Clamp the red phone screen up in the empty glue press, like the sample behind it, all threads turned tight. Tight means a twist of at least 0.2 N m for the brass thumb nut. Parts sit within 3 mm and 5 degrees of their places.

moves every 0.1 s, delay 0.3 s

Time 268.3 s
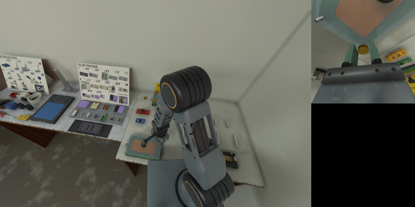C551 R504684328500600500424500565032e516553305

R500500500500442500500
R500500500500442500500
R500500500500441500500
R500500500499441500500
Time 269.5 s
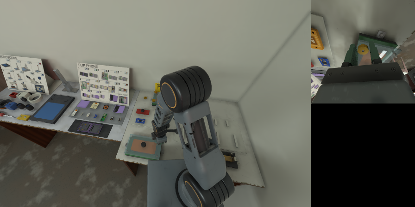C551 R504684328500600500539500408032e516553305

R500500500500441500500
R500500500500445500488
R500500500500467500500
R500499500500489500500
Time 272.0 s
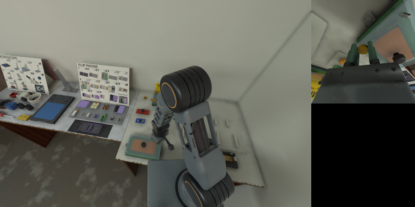C551 R504684328500600500422500438026e516553305

R500500500501559499500
R500500500501559500500
R500500500500558500500
R500500500500558500500
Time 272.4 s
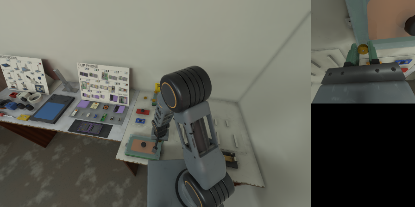C550 R504684328500600500403500523026e516553306

R500500500500559500500
R500500500500559499500
R500500500500558499500
R500500500500558500500
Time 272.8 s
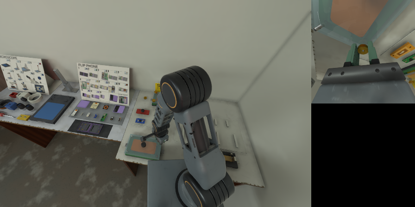C551 R504684328500600500457500590025e516553306

R500500500501559500500
R500500500500555499510
R500500500500533499507
R500500500500511500500
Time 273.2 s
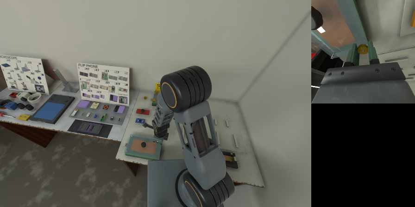C551 R504684328500600500543500590025e516553306

hold
hold
hold
hold
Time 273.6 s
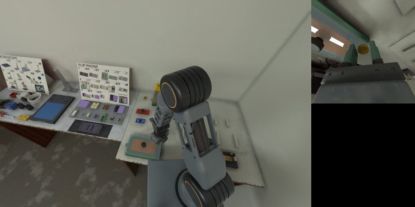C551 R504684328500600500576500565035e516553306

hold
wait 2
R502488502501498501500
R504478504501496502500
R509482507501492505500
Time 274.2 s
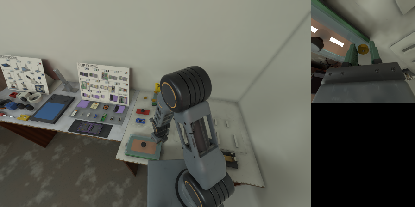C551 R504684328500600500576500565032e516553306

R513491511502487507500
R515496514504485507500
R515497514505485506500
R515498514506485505500
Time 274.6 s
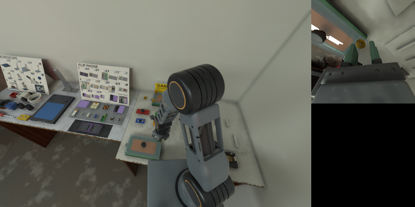C550 R506678330496600501571502570032e521549302

R516498515506484505508
R519498516507482505500
R521499518509480504500
R524499521511478502500
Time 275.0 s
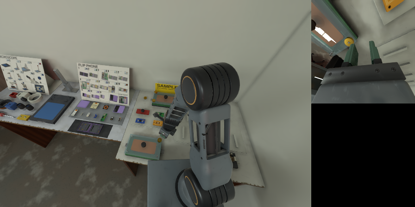C551 R513676336486599506554503584032e528548302

R527499524512475501500
R533499529514470498500
R539500533515466495500
R542500534515464492500
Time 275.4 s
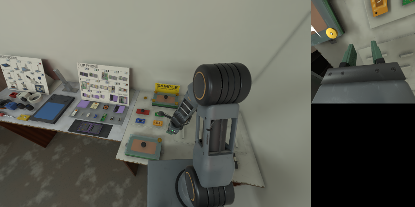C551 R523675344477597513527493596040e536549305

R543500534514464490500
R544500534512464489500
R544500535510463487500
R544501534508463486500
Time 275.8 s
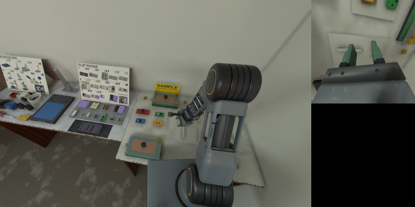C551 R539675358475594522478472593040e546552309

R544501533505464485500
R544502533501464485500
R544503533498463485500
R544506531494463485500
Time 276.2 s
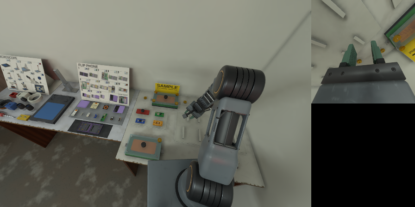C551 R559675373480595524427469561040e555558315

R541509528490465486500
R531513521491474490500
R518515513494485495500
R507509505497493497500
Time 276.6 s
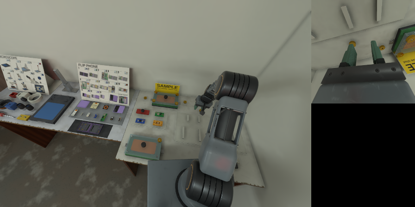C551 R579677387491599512401490511040e561570323

R501503501499498499500
hold
hold
R499510500
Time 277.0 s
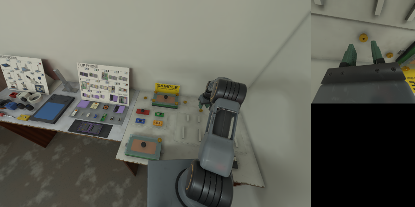C551 R588682393500600500401500484040e564582329

R498519499
R498523499
R499522500
R500518500
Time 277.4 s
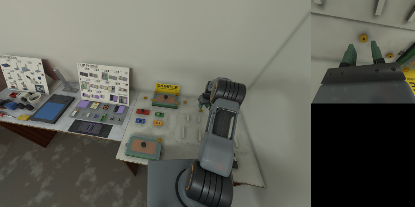C550 R588683393500600500401500484040e564583330

R500513500
R500507499
hold
R500500500
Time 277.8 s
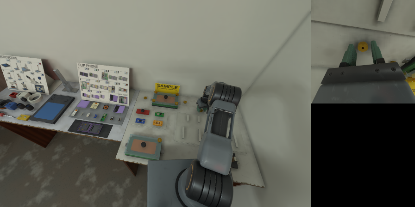C551 R588693393500600500401500484040e565589332

hold
R500500500500500500476
hold
hold
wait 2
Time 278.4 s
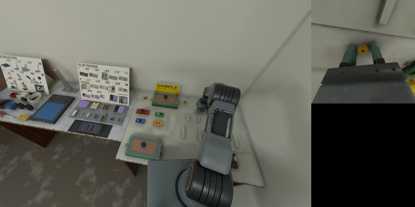C551 R588695393500600500401500484040e565590332

hold
hold
hold
R500484500
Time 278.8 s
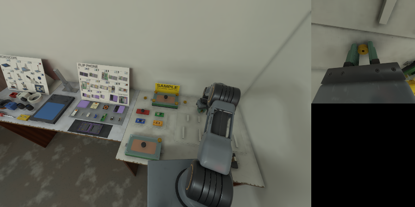C551 R588695393500600500401500484026e565590332

R498468499500498498500
R489460493502490493500
R479461486503481488500
R470467481503473483500
R464477477502468480500
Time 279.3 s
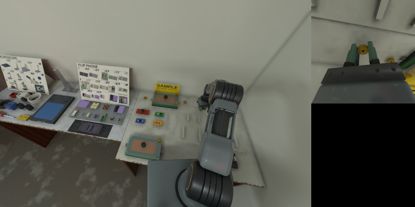C551 R587686392502600501402503481026e564585331

R460486475501465480500
R458490474499464481500
R457494474497464482500
R456497474496465483500
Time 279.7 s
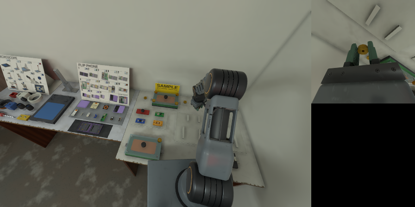C551 R573673383526596512423528443026e551565322

R456498474495465484500
R456499474494465485500
R456500474494466487500
R455500474493467488500
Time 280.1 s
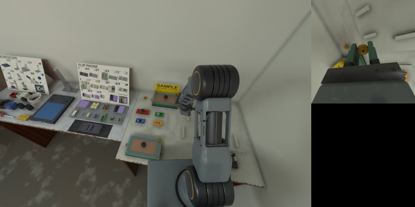C551 R553671372541587527473539412026e537556314

R455499474492467489500
R454499474492466490500
R454500474492466491500
R454501474491466491500
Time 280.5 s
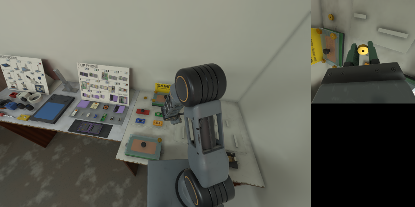C551 R533671360541582540528530409026e525552308

R453501474491466492500
R453501473491466493500
R453501473490466493500
R453501473488466494500
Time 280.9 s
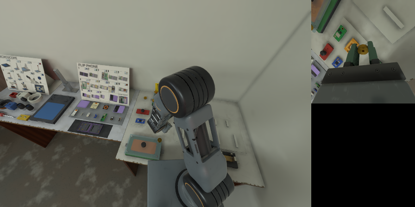C551 R512670348530582548574513434026e515550300

R453501473487465494500
R455501474487466495500
R460501476487471496500
R465501479487475497500
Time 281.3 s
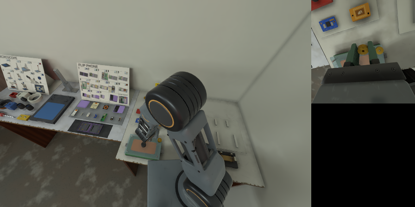C551 R491671335513588546598496479026e509549292

R470501482488478498500
R473501485489480498500
R474502485488481498500
R475503485488481498500
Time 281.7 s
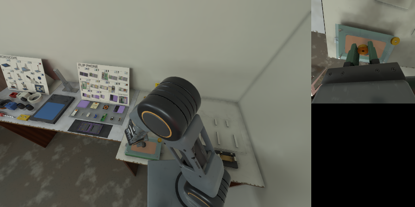C551 R475671325502595532597489524026e505548287

R475503484488480498500
R475503483487480498500
R480506486488483498500
R486509490491488499500
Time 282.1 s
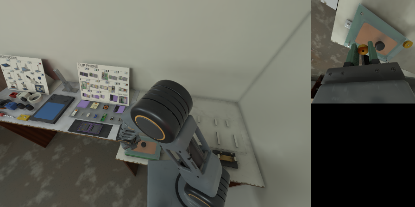C551 R464672318499599516585492553026e502550286

R493506495495494500500
hold
hold
hold
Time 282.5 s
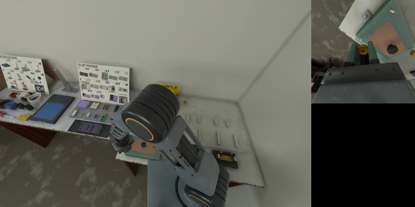C551 R456675312500600500571500571026e496554288

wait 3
R500500500
hold
hold
R500501500
R500504500
R500505499
R500505499
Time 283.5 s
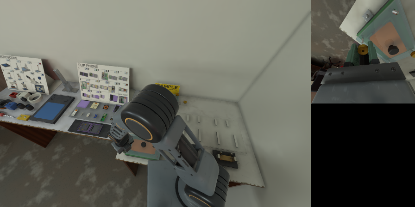C551 R456675312500600500570500571026e496554288

R500505499
R500505500
R500506500
R500506500
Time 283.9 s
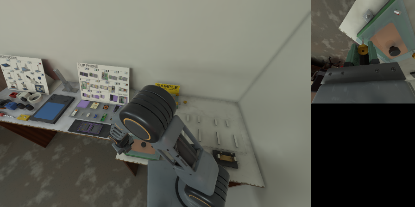C551 R456678312500600500570500571026e494556289

R500505500
R500505500
R500505500
R500505500
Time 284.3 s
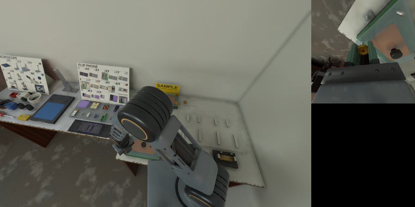C551 R456680311500600500570500571026e493557290

R500505500
R500505500
hold
hold
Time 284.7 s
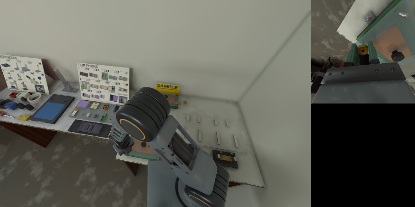C551 R456682311500600500570500571026e492559290

R500502500500525499500
R500502499500550499500
R499502500501558500500
R499502500501559500500
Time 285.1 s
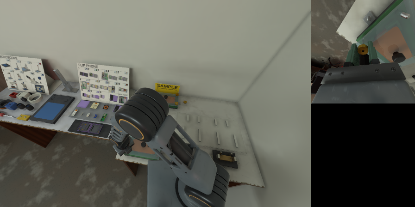C550 R455683312500600500570500571026e491559291

R499502500500559500500
R499502500500559500500
R498502500500560500500
R498502501500559500500
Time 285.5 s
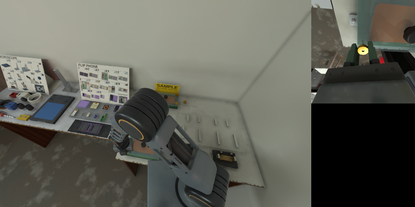C550 R455683312500600500600500498026e491559291

R498502501500559499500
R498502502500560499500
R498502502501559500500
R498502502501559501500
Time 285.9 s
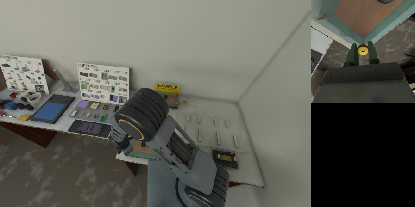C550 R455683312500600500561500421026e490559291

R499502502501560500500
R501501502500560500500
R501501502500559500500
R501501502500559500500
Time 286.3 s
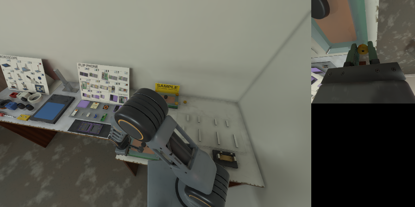C550 R455684312500600500476500403025e491560291

R501501501501559500500
R501501501501559499500
R501501501500560500500
R501501500500560500500
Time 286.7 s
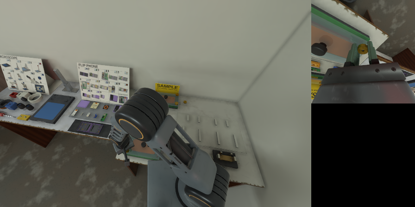C550 R455684312500600500409500458024e491560291

R501501500501559499500
R501501500501559499500
R500501500500559500500
R500501500500560500500
